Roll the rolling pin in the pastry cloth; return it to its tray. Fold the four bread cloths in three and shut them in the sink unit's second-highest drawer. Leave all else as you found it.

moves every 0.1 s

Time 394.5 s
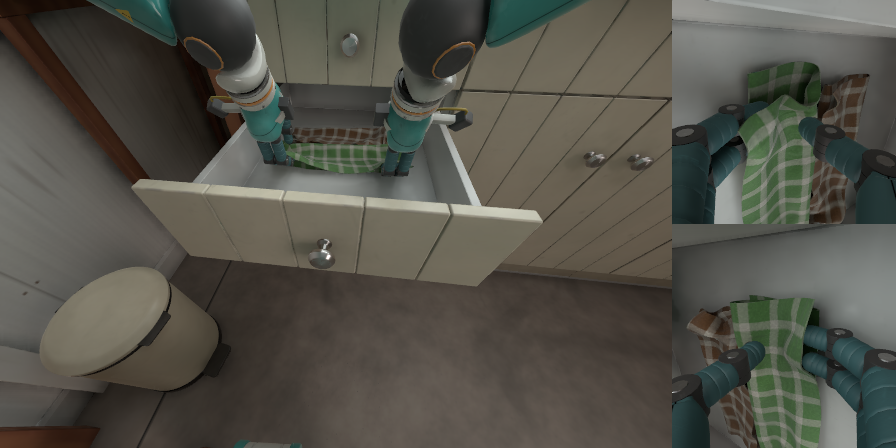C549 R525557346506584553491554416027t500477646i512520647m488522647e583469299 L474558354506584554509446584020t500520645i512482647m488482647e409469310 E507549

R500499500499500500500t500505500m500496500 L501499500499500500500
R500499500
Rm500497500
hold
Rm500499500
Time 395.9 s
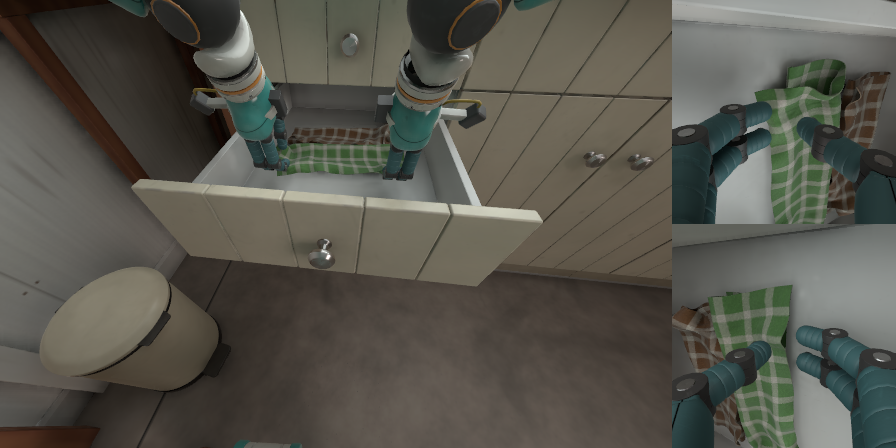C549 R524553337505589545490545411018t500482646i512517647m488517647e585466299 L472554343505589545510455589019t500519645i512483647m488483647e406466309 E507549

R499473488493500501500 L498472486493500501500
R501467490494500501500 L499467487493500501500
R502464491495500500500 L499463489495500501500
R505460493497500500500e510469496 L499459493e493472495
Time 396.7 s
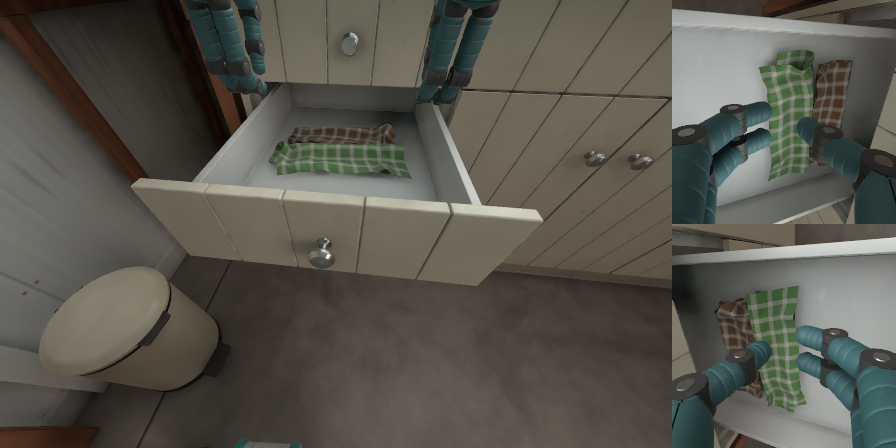C549 R528520330504593537489537408018t500482646i512517647m488517647e595443294 L472520336505593537511463592019t500519645i512483647m488483647e400443305 E507549

R504477498 L500478498
R503489499 L500489499
hold
hold
hold
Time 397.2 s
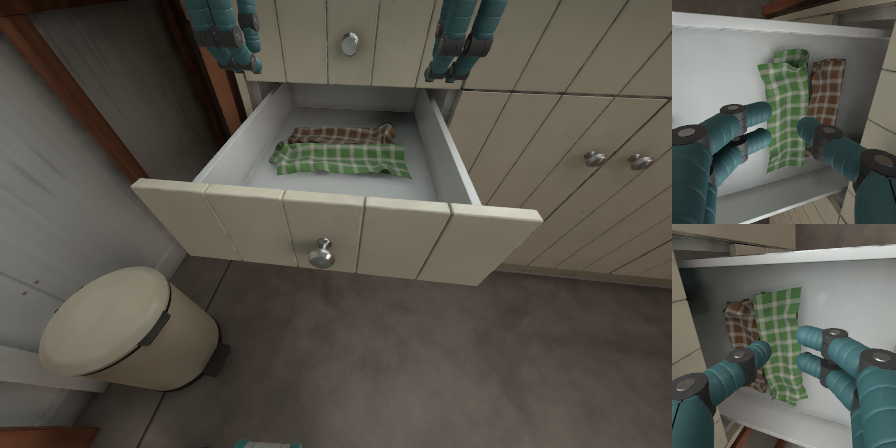C549 R529515329504593537489537408018t500482646i512517647m488517647e597439292 L472516335504593537511463592019t500519645i512483647m488483647e399440304 E507549

R504493499501500500500t500496500i500504500m500504500 L502493500501500500500t500504500i500496500m500496500
R509484498503500499500t500488500i500512500m500512500 L504484499503500500500t500513500i500487500m500487500
R515474497505500499500t500487500i500513500m500513500 L507473498505500500500t500513500i500487500m500487500
R519466496506500499500m500510500 L509465497506500500500e504482498
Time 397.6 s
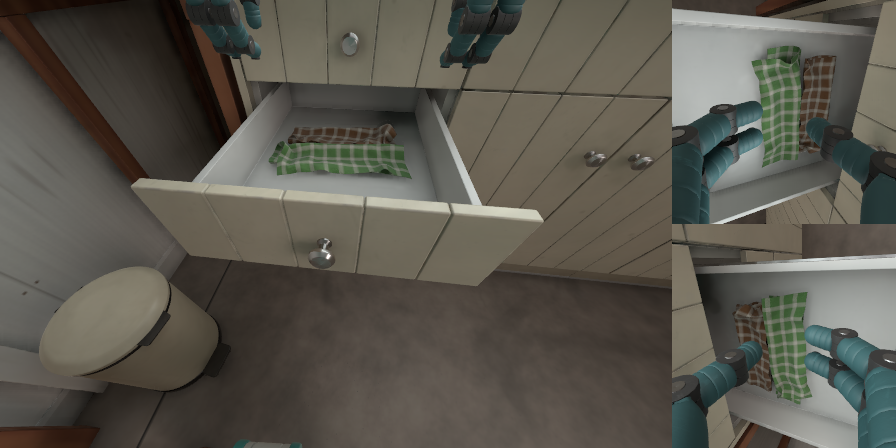C549 R532511328505592540489540409032t500475646i512524647m488524647e600435289 L473511335504592540511460591033t500526646i512476647m488476647e399437304 E507549

R521462496506500499500 L511461497506500499500e506478497
R521463496506500499500 L511463496506500499500
R517471496505500499500 L508471497505500500500
R511481498503500500500 L505480499503500500500
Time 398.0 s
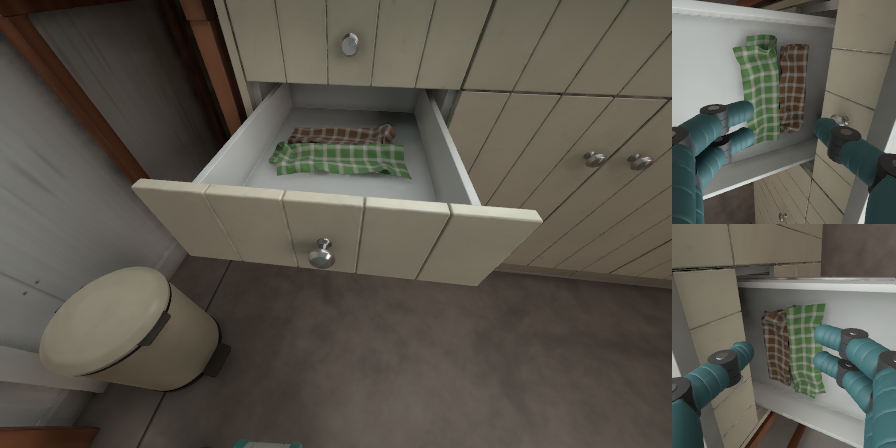C549 R542493326506587549490549413045t500468646i512531647m488531647e609428280 L478493334505587549510451587046t500532645i512469647m488469647e401430303 E507549

R505491499 L503490500
R502497500 L501497500501500500500
hold
hold
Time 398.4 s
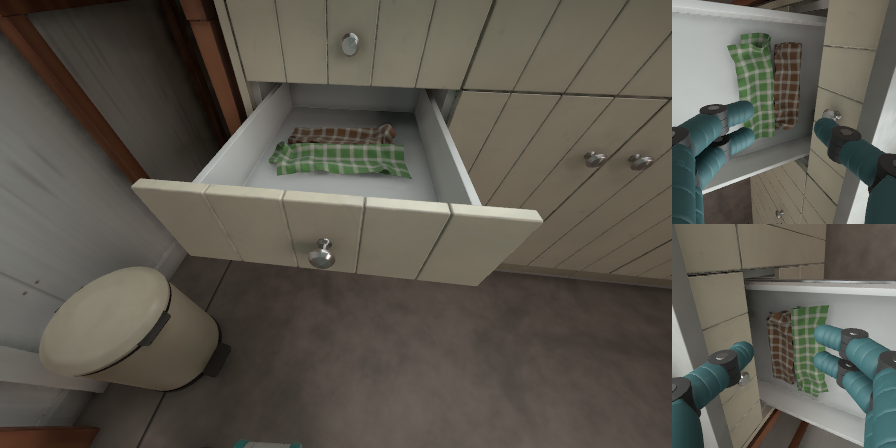C549 R543491326505587549490550414046t500468646i512531647m488531647e611427278 L479491334506586550510450586046t500532645i512469647m488469647e402428303 E507549

hold
B499500504
B497499510
B494499516
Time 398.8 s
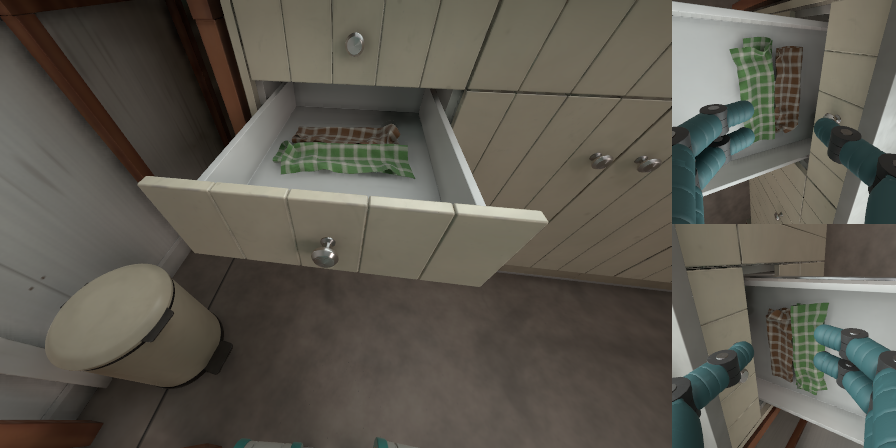C549 R543491326506587549490550414046t500468646i512531647m488531647e611427277 L479491334505586550510450586046t500532645i512469647m488469647e403428303 E507549

B491499523
B489498530
B487497537
B485497542
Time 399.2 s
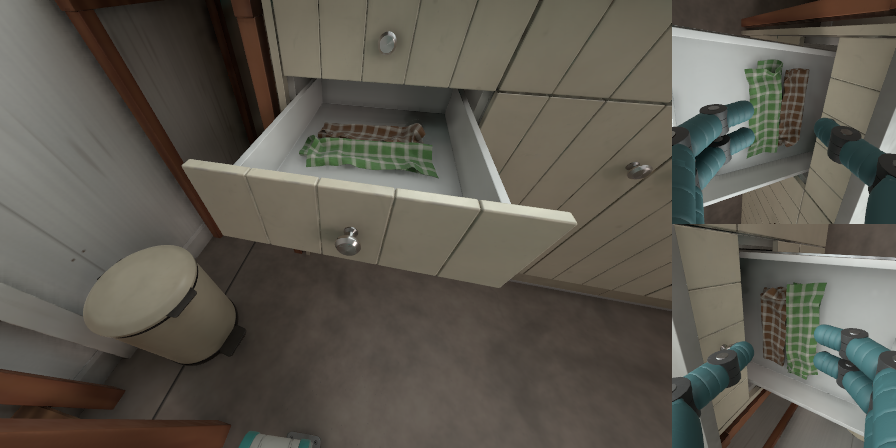C549 R543491326506587549490550414046t500468646i512531647m488531647e612427277 L478491334505586550510450586046t500532645i512469647m488469647e403428305 E507549

B482497548
B480496554
B479495559
B478495563
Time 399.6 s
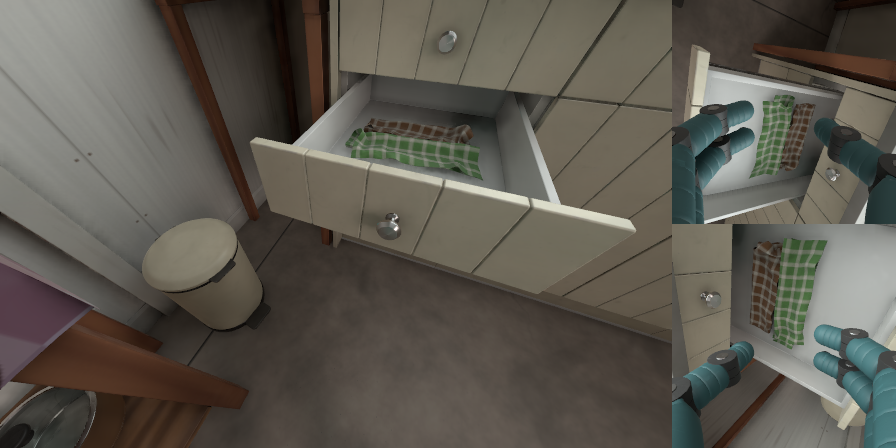C549 R543491326506587549490550414046t500468646i512531647m488531647e612427276 L478491334506586550510450586046t500532645i512469647m488469647e404428306 E507549

B476495568
B475495572
B473494575
B472494577
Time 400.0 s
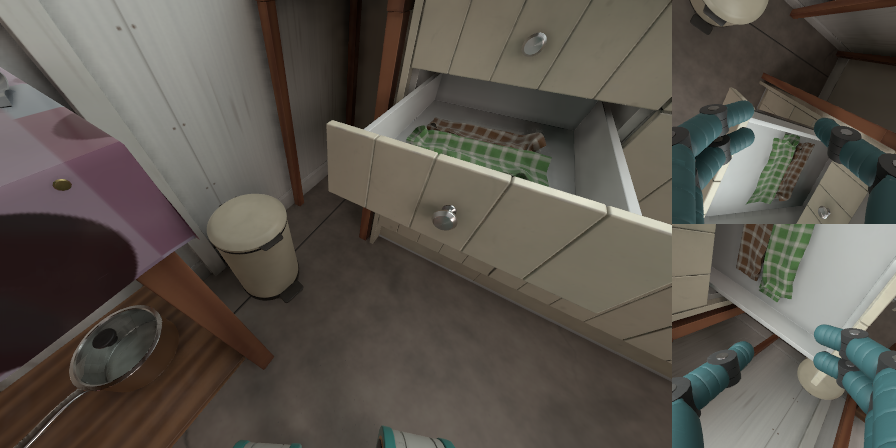C549 R543491326506587549490550414046t500468646i512531647m488531647e611427278 L478491334506586550510450586046t500532645i512469647m488469647e402428303 E507549

B471493579
B471493581
B471493583
B471493584
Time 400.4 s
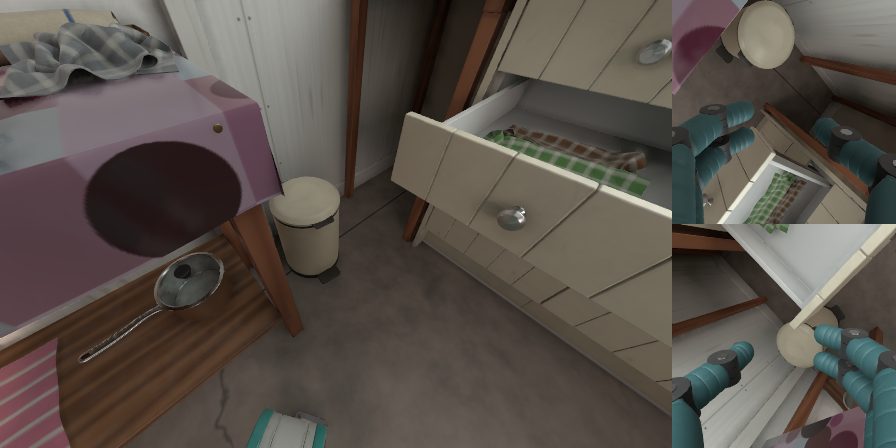C549 R543491326506587549490550414046t500468646i512531647m488531647e613427276 L478491334506586550510450586046t500532645i512469647m488469647e405428307 E507549

B470493584
B470493583
B471493581
B472494580
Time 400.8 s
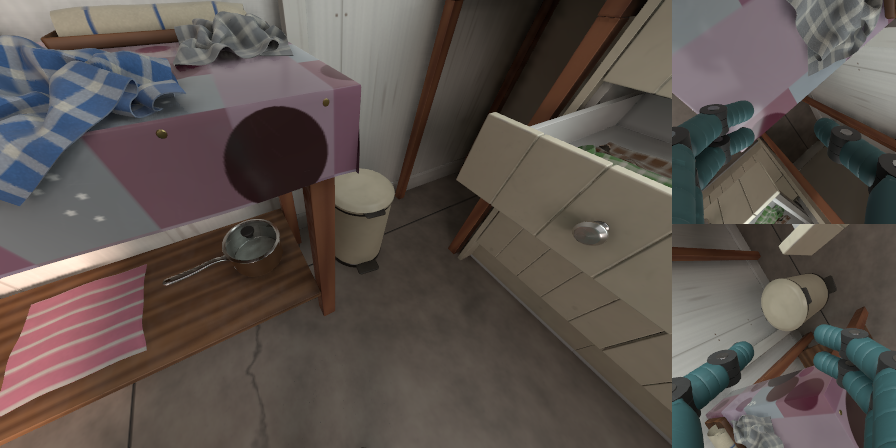C549 R543491326506587549490550414046t500468646i512531647m488531647e613427276 L478491334506586550510450586046t500532645i512469647m488469647e405428307 E507549

B473494578
B473494575
B474494571
B476495568
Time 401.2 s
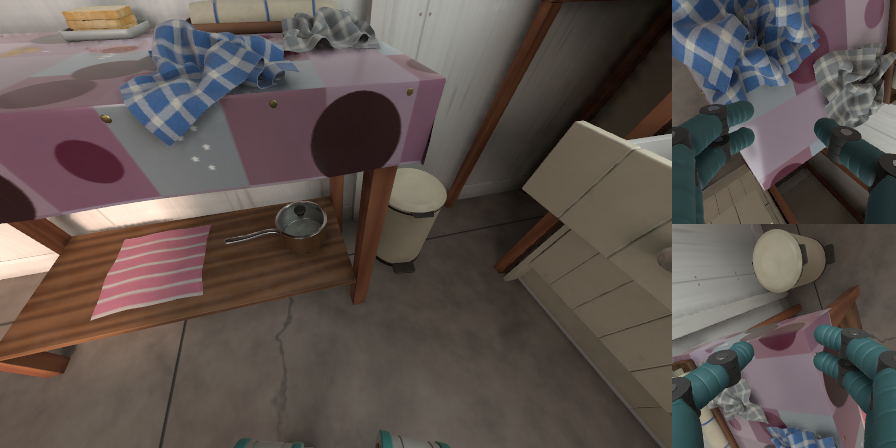C549 R543491326506587549490550414046t500468646i512531647m488531647e612427276 L478491334506586550510450586046t500532645i512469647m488469647e404428307 E507549

B478495564
L500501501 B479495559
B480496554
B482497549
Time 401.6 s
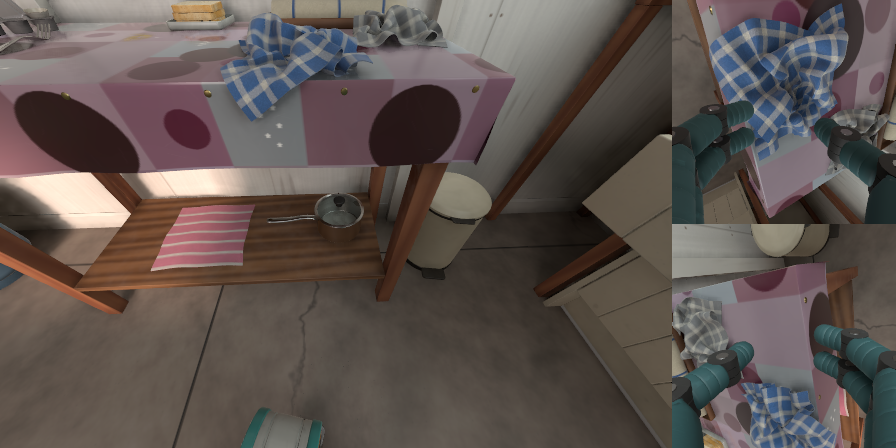C549 R543491326506587549490550414046t500468646i512531647m488531647e612427277 L478491334506586550510450586046t500532645i512469647m488469647e404429306 E507549

B485497543
B487497536
B489498530
B492499524
